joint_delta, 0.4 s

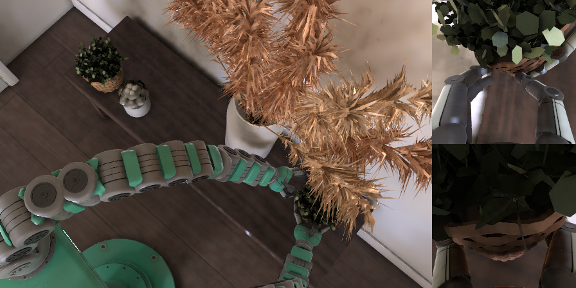R joints 6 31 12 19 123 23 -80, 826 -275 107, 87 39 -31, 40 -91 -1, 122, tips 0 -73 146, 12 68 146, -12 64 147. L joints -8 29 -8 14 -56 -8 90, 834 -182 148, 52 -59 -61, -84 -23 -49, 36, tips 0 27 145, 12 -26 147, -12 -26 147. Camera 390 -175 1591, 21 21 -96, 75 -66 2

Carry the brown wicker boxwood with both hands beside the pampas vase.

R427483533553565528342485t500525506i500465503m500471502 L516469522564583451326501t500501500i500501500m500500500
